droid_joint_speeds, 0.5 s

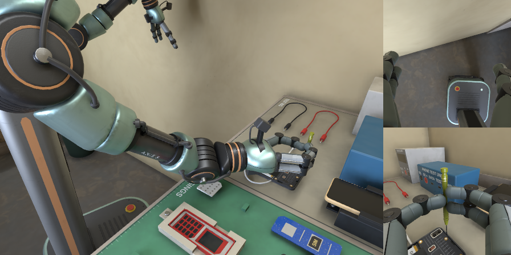R joints -38 31 89 64 43 63, 369 -511 88, 92 -38 -1, -38 -92 3, 0, tips 0 -10 130, 12 6 131, -12 6 131. L joints -4 2 129 1 -103 91, 439 241 161, 37 0 -93, 0 -100 0, 126, tips 0 75 145, 12 -74 147, -12 -74 147. Torso joints 794. Base. Camera -75 -741 398, 47 72 -51, 84 -55 0

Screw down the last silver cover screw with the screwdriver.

[0.26, 0.40, -0.82, -1.79, 0.58, 1.84, 1.00, 0.000, 0.000, 0.000, 0.000, 0.000, 0.000, 0.000, 0.000, 0.000, 0.00, 0.00, 0.00, 0.00, 0.00, 0.00, 0.00, 0.000, 0.000, 0.000, 0.000, 0.000, 0.000, 0.000, 0.000, 0.000, 0.000, 0.000, 0.000, 0.000]
